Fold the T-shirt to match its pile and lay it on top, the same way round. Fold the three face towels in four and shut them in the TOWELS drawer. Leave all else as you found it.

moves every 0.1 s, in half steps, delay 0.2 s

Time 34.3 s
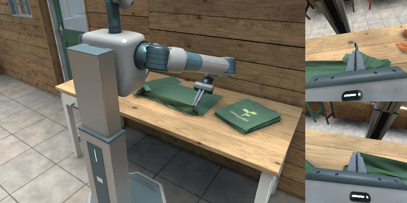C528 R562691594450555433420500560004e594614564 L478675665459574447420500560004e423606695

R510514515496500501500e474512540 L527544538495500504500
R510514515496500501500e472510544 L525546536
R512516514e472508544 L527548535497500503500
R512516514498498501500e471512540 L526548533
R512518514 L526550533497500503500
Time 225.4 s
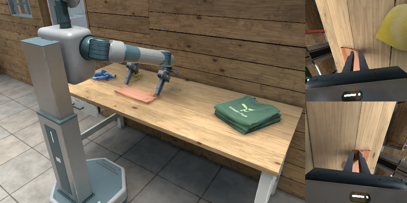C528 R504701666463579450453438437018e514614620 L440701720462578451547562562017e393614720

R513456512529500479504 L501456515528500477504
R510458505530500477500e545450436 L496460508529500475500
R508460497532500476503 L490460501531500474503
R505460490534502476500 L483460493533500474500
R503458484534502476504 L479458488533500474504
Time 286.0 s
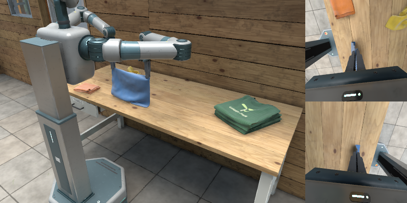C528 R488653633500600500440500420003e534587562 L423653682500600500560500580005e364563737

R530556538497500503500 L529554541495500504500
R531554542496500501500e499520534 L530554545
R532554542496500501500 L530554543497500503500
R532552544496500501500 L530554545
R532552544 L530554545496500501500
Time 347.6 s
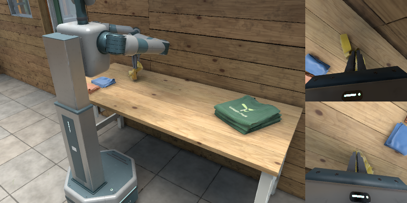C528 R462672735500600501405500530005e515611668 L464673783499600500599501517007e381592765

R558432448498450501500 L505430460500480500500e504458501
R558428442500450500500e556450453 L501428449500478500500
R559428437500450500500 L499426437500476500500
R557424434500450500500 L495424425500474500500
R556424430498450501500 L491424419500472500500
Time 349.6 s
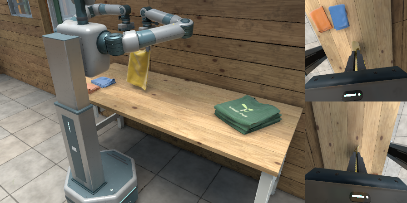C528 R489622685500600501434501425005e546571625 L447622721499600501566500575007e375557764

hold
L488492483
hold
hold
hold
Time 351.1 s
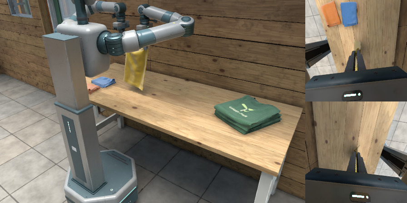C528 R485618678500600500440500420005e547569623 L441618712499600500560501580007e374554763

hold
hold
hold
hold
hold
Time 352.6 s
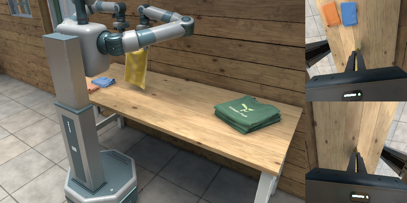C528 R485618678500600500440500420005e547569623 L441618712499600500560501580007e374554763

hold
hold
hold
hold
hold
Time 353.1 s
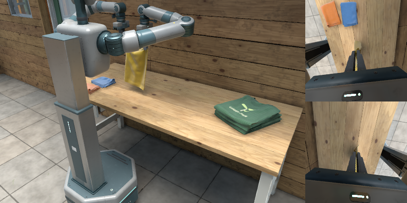C528 R485618678500600500440500420005e547569623 L441618712499600500560501580007e374554763

hold
hold
hold
hold
hold
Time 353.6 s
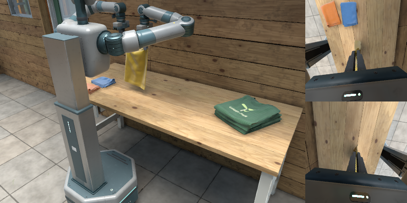C528 R485618678500600500440500420005e547569623 L441618712499600500560501580007e374554763

hold
hold
hold
hold
R493496486 L490496489
R487496475 L480496479
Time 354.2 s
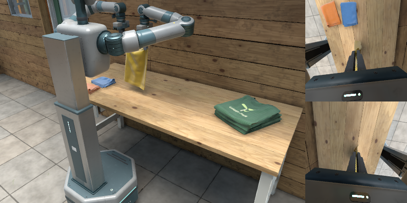C528 R485618678500600500440500420005e547569623 L441618712499600500560501580007e374554763

R482494466 L473494471
R481494462 L470494468501500497500e491488499
R481494462499500498500 L470494468e491488499
R481496462 L471496470e491488499
R479496463 L471496470
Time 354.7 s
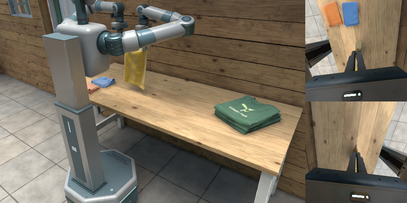C528 R483618673500600500440500420005e547568621 L438618708500600500560500580007e373551762

R479496463 L471498470
R479498463 L468498469
R478498461 L468498469
R476498462 L468498469
R477498464 L468498469
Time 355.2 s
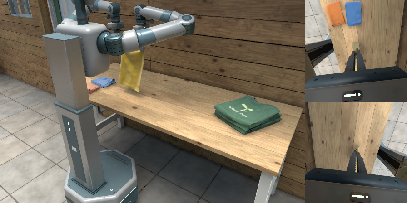C528 R479617666501600500440501420005e547566619 L432617702500600501560499580007e372549762

R477498464 L468498469
R477500465 L471498470
R483498474 L478500478
hold
hold
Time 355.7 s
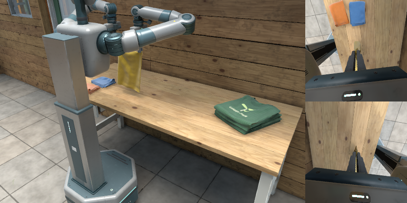C528 R475617659500600500440501420005e547564619 L427617696500600501560499580007e373547761

hold
hold
hold
hold
hold
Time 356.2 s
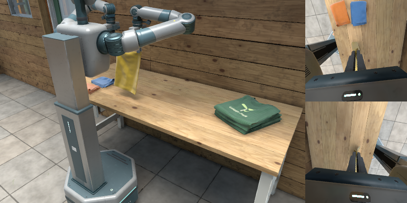C528 R474617658500600500440500420005e547564619 L426617695500600500560500580007e373547761

hold
hold
hold
hold
hold
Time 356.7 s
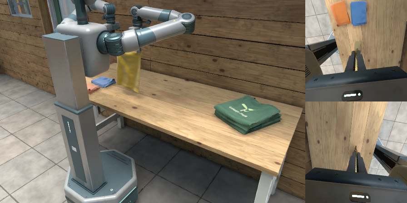C528 R474617658500600500440500420005e547564619 L426617695500600500560500580007e373547761

hold
hold
hold
hold
hold
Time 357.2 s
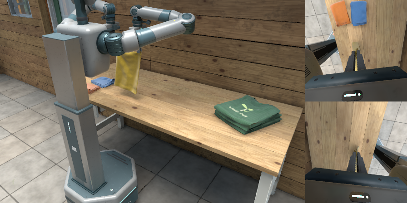C528 R474617658500600500440500420005e547564619 L426617695500600500560500580007e373547761

hold
hold
hold
hold
hold
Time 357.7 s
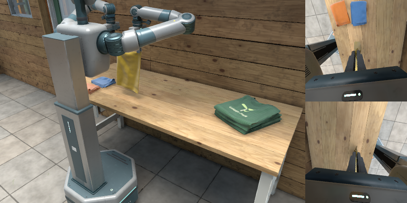C528 R474617658500600500440500420005e547564619 L426617695500600500560500580007e373547761

hold
hold
hold
hold
hold
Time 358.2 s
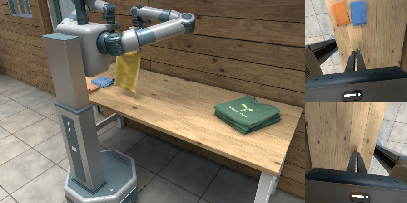C528 R474617658500600500440500420005e547564619 L426617695500600500560500580007e373547761

hold
hold
hold
hold
hold
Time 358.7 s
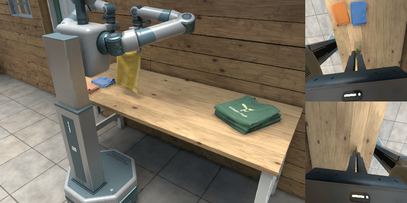C528 R474617658500600500440500420005e547564619 L426617695500600500560500580007e373547761

hold
hold
hold
hold
hold
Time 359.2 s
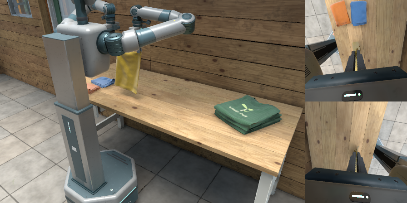C528 R474617658500600500440500420005e547564619 L426617695500600500560500580007e373547761

hold
hold
hold
hold
hold
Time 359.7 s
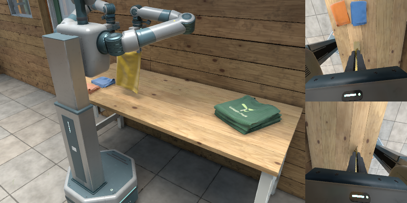C528 R474617658500600500440500420005e547564619 L426617695500600500560500580007e373547761

hold
hold
hold
hold
hold
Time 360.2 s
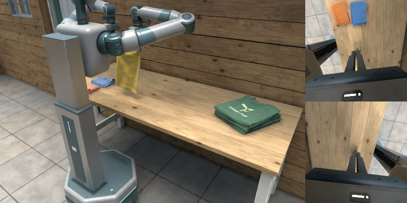C528 R474617658500600500440500420005e547564619 L426617695500600500560500580007e373547761

hold
hold
hold
hold
hold
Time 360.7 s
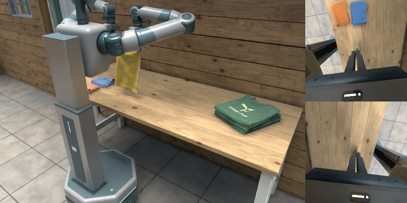C528 R474617658500600500440500420005e547564619 L426617695500600500560500580007e373547761

hold
hold
hold
hold
hold
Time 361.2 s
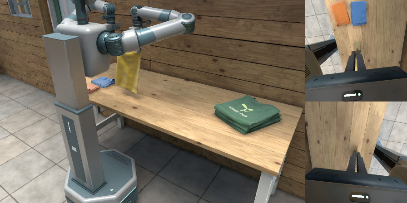C528 R474617658500600500440500420005e547564619 L426617695500600500560500580007e373547761

hold
hold
hold
hold
hold
hold
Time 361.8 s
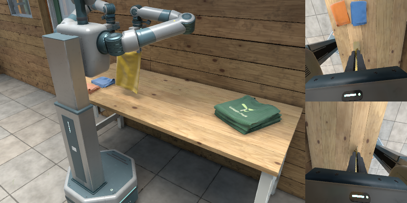C528 R474617658500600500440500420005e547564619 L426617695500600500560500580007e373547761

hold
hold
hold
hold
hold
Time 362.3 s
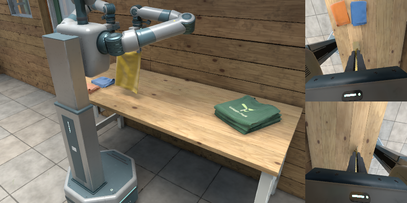C528 R474617658500600500440500420005e547564619 L426617695500600500560500580007e373547761

hold
hold
hold
hold
hold
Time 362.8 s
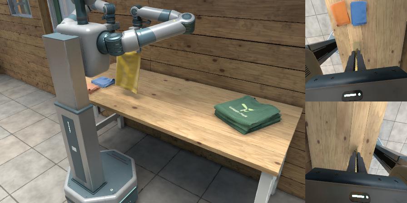C528 R474617658500600500440500420005e547564619 L426617695500600500560500580007e373547761

hold
hold
hold
hold
R500520500 L499518503
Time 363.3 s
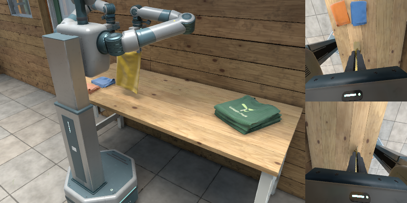C528 R474617658500600500440500420005e547564619 L426617695500600500560500580007e373547761

R503542503 L501540504
R506558506 L505558507
R512564511 L510564511
R519562517 L517562518
R526558521 L522558522
R534552524 L530552526
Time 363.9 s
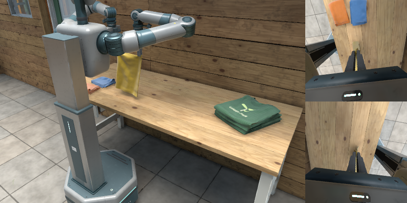C528 R476626660500600500440500420005e548572619 L427626697500600500560500580007e375554763

R541548526 L537548527
R545542527 L544542529e513534506
R552538527 L548538530
R557530523 L556530527
R562524521 L558524522
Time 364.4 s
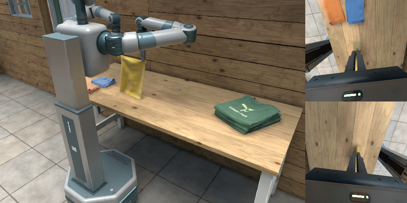C528 R483636665500600500440500420005e550581615 L434636702500600500560500580007e378562764

R565518518 L562518521
R567516517e508512457 L563516518
R565514518e508508461 L563516518
R565516518 L562518521
R562518521 L560520526
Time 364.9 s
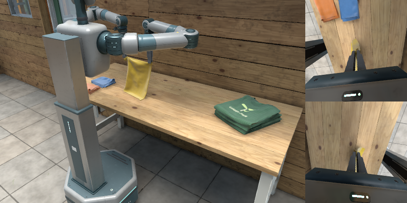C528 R495641669500600500440500420005e552584606 L446640706500600500560500580007e385566763

R559520524 L557522529
R555524530 L554526532
R554528532 L550530534
R550532534 L549534536
R547536532 L547536537
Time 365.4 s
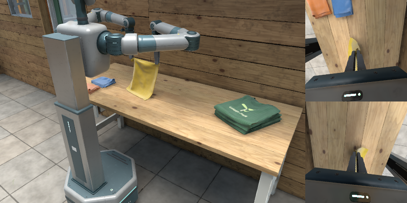C528 R507645674500600500440500420005e552587603 L458645711499600500560500580007e391570761

R543540534 L543540538
R542540534 L540542537e521526493
R540542535 L537544540
R535540534 L532542538
R524530526 L522532528
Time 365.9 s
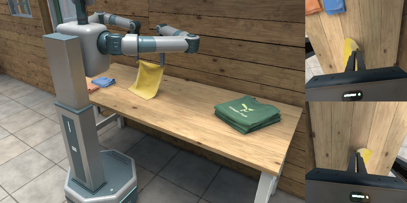C528 R517652681500600500440500420005e552592604 L468652717500600500560500580007e395575760

R513516514
hold
hold
hold
hold
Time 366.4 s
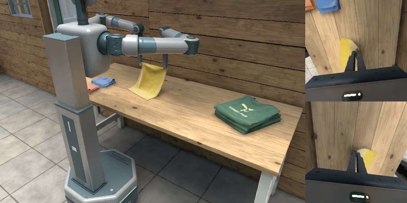C528 R521657685500600500440500420005e552594606 L472657721500600500560500580007e397578759

hold
hold
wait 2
R508512512e498504511 L508514516
R522528526e495508523 L521530531
R533542539 L532544542
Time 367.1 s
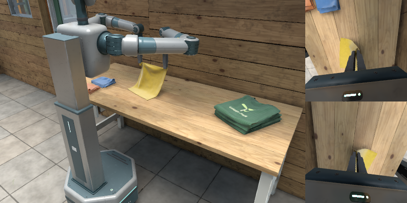C528 R521658685500600500440500420005e551594606 L472658722500600500560500580007e397578759

R537548546 L535550547
R537550546 L536552549
R537550544 L536552549
R537550544 L535552547
R537550544 L535552547
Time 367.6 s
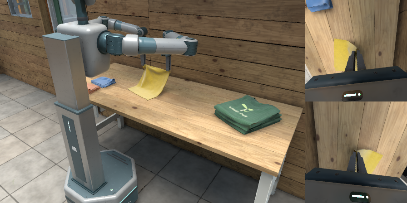C528 R528667694500600500440499420005e550597611 L480667730500600500560500580007e400585758

R537552544 L535554547
R537554544 L535554547
R536554543 L533556546
R534554543 L533556546
R533556541 L530558545e529538475
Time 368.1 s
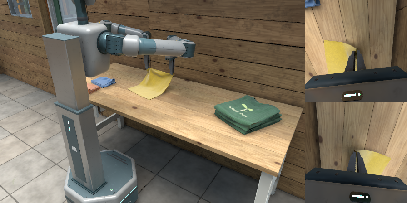C528 R536678702500600499440499420005e548603618 L487678739500600500560500580007e405592755

R532556542 L530558545
R532556542 L530560543
R531558540 L528560543
R532558542 L528560543
R532558542 L528558545
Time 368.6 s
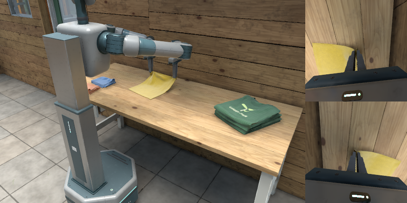C528 R542689711499600500440499420005e544608626 L494689748500600500560501580007e411600750

R532556544 L528558545
R535554545 L529556547
R534548543 L531552546
R532544544 L531546546
R524532532 L523534535
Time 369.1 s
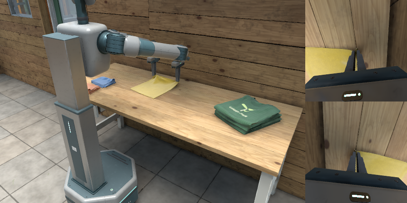C528 R549701719499600500440499420005e538614637 L501701756500600499560501580007e420609740

R515518520 L509518520502498499500
L499508509
hold
hold
hold
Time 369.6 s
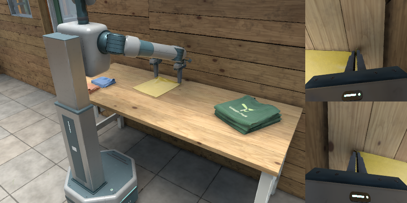C528 R553705724500600500440500420005e534616643 L504705761500600499560500580007e428613731

R497476497505502496500e513482489 L493480498505502496500
R494454494508504493500e526474470 L492464494510504492500
R487434488513504489500e537466449 L486448490515506488500e440456578
R479430482514504487500 L480444486517506488500e442450571
R474430475515506488500 L476444481515506488500
